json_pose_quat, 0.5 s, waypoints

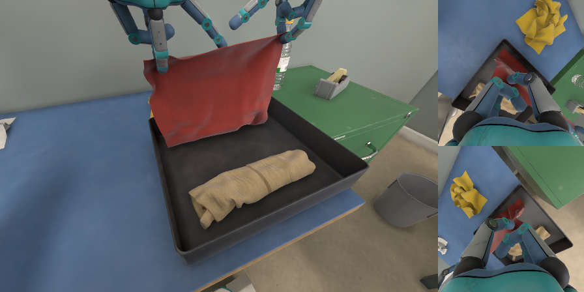R 426 -296 212, 34 0 -94, -94 6 -34, 0, tips 0 -1 118, -18 0 79, 0 10 123, -102 0 103. L 431 -74 194, 35 0 -94, 94 -7 34, 0, tips 0 0 118, -17 0 79, 0 -11 125, -98 0 106. Base. Head -26 43. Camera 151 -36 267, 66 -32 -68, -43 -90 0
{"right": {"position": [0.426, -0.296, 0.212], "rotation": [0.125, -0.675, 0.718, -0.117], "gripper": 0.000, "thumb": [0.000, -0.001, 0.118], "index": [-0.018, 0.000, 0.079], "middle": [0.000, 0.010, 0.123], "ring": [-0.102, 0.000, 0.103]}, "left": {"position": [0.431, -0.074, 0.194], "rotation": [0.120, 0.719, 0.673, 0.128], "gripper": 0.000, "thumb": [0.000, 0.000, 0.118], "index": [-0.017, 0.000, 0.079], "middle": [0.000, -0.011, 0.125], "ring": [-0.098, 0.000, 0.106]}, "base": [0.000, 0.000, 0.000], "head": [-0.450, 0.749]}

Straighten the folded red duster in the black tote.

{"right": {"position": [0.377, -0.297, 0.164], "rotation": [0.124, -0.675, 0.718, -0.117], "gripper": 0.001, "thumb": [0.000, 0.001, 0.117], "middle": [0.000, 0.003, 0.120], "ring": [-0.101, 0.000, 0.103]}, "left": {"position": [0.376, -0.073, 0.141], "rotation": [0.119, 0.719, 0.673, 0.127], "thumb": [0.000, -0.002, 0.116], "middle": [0.000, -0.007, 0.123], "ring": [-0.098, 0.000, 0.107]}, "head": [-0.448, 0.749]}
